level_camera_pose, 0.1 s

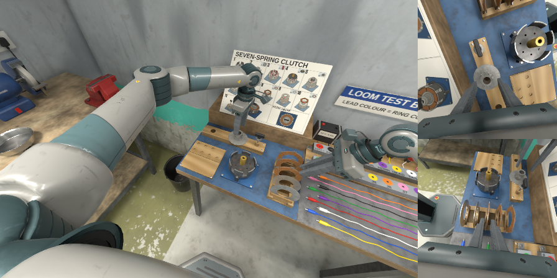R 346 515 317, -45 87 21, 43 0 90, 18. L 146 540 569, 0 100 -1, -56 -1 -83, 60. Base. Camera 632, 0 74 68, 100 0 0
R587629329455587521543500590018 L536635392500600499444499417060 B500500500

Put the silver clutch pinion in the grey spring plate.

L537638393500600500446500416060
